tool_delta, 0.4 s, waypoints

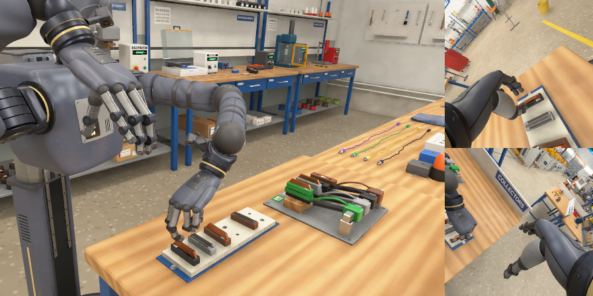R -149 168 498, 0 100 0, 92 0 -38, 96, tips 15 -12 123, 21 106 124, 4 106 125, -13 107 122, -28 104 102. L -54 426 646, 0 100 0, 67 0 74, 26, tips 15 -26 124, 24 -67 126, 7 -67 125, -10 -40 66, -21 -39 60. Base. Camera 1392, 2 34 94, 100 -6 0

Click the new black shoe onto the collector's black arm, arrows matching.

R501500500 L500501551500499501501t500500500r500500500l500500500 B500500500
